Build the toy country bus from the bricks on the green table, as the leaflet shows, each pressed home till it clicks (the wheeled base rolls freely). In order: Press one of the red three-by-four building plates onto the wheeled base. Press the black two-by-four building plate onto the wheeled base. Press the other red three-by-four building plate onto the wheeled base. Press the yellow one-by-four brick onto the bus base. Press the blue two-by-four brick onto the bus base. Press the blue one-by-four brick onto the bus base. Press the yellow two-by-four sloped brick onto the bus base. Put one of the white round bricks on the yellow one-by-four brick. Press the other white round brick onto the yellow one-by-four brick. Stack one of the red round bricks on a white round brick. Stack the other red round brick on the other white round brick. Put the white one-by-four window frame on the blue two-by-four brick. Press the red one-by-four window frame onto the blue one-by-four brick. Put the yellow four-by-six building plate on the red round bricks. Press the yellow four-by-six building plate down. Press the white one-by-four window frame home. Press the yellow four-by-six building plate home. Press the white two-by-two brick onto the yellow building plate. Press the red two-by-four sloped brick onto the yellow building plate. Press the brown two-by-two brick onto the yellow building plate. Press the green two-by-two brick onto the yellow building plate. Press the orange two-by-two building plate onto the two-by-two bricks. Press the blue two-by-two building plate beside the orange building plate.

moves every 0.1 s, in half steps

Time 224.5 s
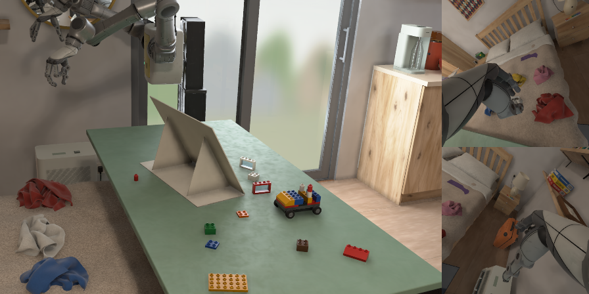C520 R309594837500600500403500477104t509490633i525612635m506613635r489613631e330560927 L347620744500600500566500575027t515471634i525428635m507428635r489456571e451542780

E561500
E593500
E613500
E617500
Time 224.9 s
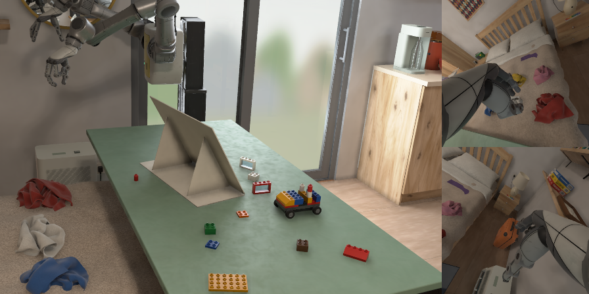C520 R309594837500600500403500477104t509490633i525612635m506613635r489613631e330560927 L347620744500600500566500575027t515471634i525428635m507428635r489456571e451542780

E601500
E569500
hold
hold
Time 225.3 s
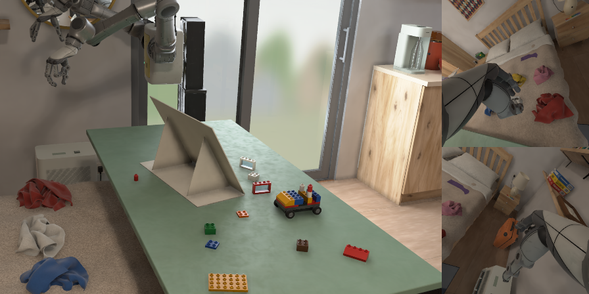C520 R309594837500600500403500477104t509490633i525612635m506613635r489613631e330560927 L347620744500600500566500575027t515471634i525428635m507428635r489456571e451542780

hold
hold
hold
hold
L521510486500492500500
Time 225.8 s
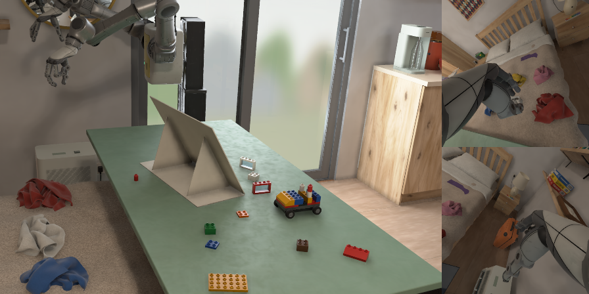C520 R309594837500600500403500477104t509490633i525612635m506613635r489613631e330560927 L347620744500600500566500575027t515471634i525428635m507428635r489456571e451542780

L538518472500482500500
L556526454500474500500
L566532444500468500500
L571536440500464500500
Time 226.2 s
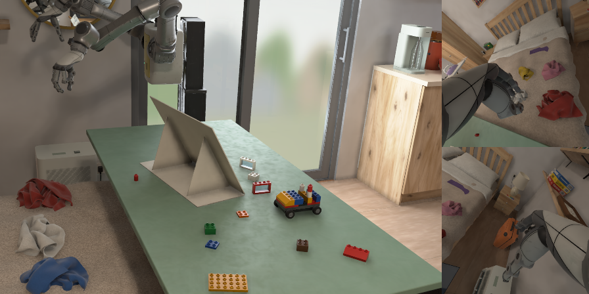C520 R309594837500600500403500477104t509490633i525612635m506613635r489613631e330560927 L356625735500600501552500585027t515471634i525428635m507428635r489456571e453542780

L573538440498462501500e490506494
L575540439498462499500e487508491
L575540437499462498500e488516485
L575540437500462500500e489522480
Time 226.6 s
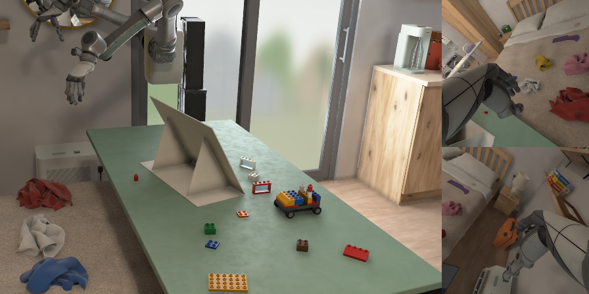C520 R309594837500600500403500477104t509490633i525612635m506613635r489613631e330560927 L371633722500600500526500596027t515471634i525428635m507428635r489456571e453542780

L575540437500462500500
L575540439499462498500
L573538440499462498500
L573538438499460498500
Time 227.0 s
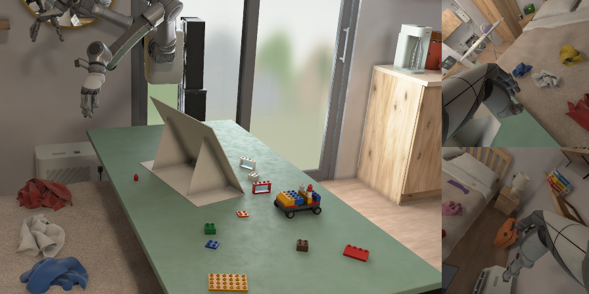C520 R309594837500600500403500477104t509490633i525612635m506613635r489613631e330560927 L384640711500600501502500600027t515471634i525428635m507428635r489456571e453545778

L571540438500462500500
L573540438498462501500
L573540440498462499500
L573540440499462498500
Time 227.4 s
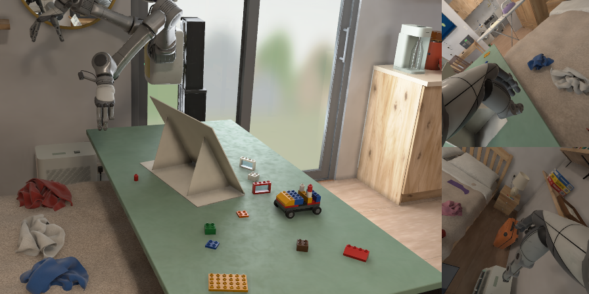C520 R309594837500600500403500477104t509490633i525612635m506613635r489613631e330560927 L401649696499600500470500595027t515471634i525428635m507428635r489456571e454553772

L573540440499462498500
L573540440499462498500
L573540440500462500500
L573540438500462500500
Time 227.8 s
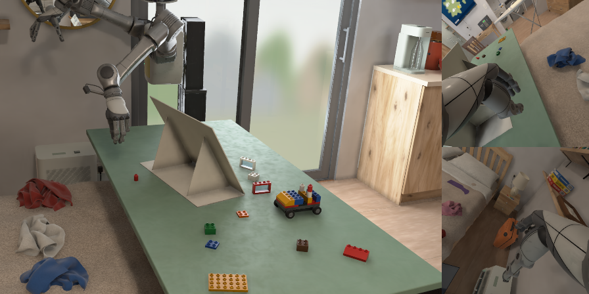C520 R309594837500600500403500477104t509490633i525612635m506613635r489613631e330560927 L415656683499600500445499583027t515471634i525428635m507428635r489456571e456565766

L573540440499462498500
L568538443498464499500
L561536449498468499500
L550530460500474500500
